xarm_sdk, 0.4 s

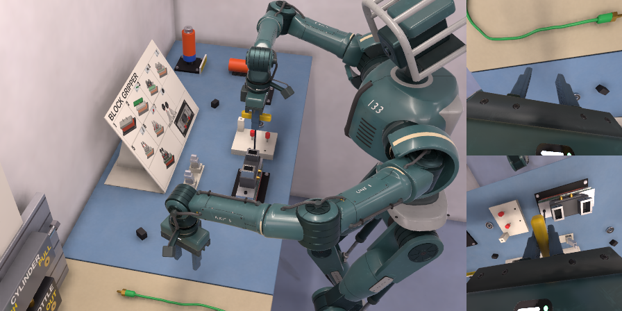R 400 -74 219, 0 0 -100, 24 97 0, 15. L 581 299 90, -1 0 -100, 83 -56 -1, 46. Base. Camera 498 1096 1161, -2 -74 -67, -100 2 2
right.set_servo_cartesian([399.8, -73.9, 219.1, -180.0, 0.2, 166.3])
right.set_gripper_position(115)
left.set_servo_cartesian([580.6, 299.3, 90.3, -179.6, 0.2, 56.1])
left.set_gripper_position(353)
base.move(0.0, 0.0, 0.0)

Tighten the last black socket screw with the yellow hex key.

right.set_servo_cartesian([400.0, -73.6, 212.4, -180.1, 0.2, 219.5])
right.set_gripper_position(3)
left.set_servo_cartesian([580.7, 299.3, 90.3, -179.7, 0.2, 56.1])
base.move(-0.2, 0.1, 0.0)
